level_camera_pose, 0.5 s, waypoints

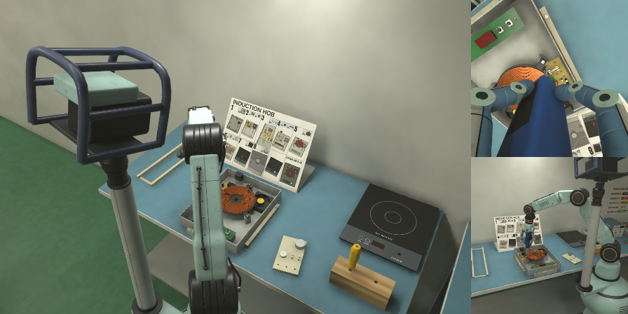R -155 995 1117, -1 100 6, 7 -6 100, 36, tips 0 -29 146, 14 7 143, -28 16 146. Base. Camera 1201, -3 64 77, 100 4 0
R461749529499600506507494600036t500500500i500500500m500500500 B500500500

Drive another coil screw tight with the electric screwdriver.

R461748529499600506507494600021t500519493i494493496m520479489
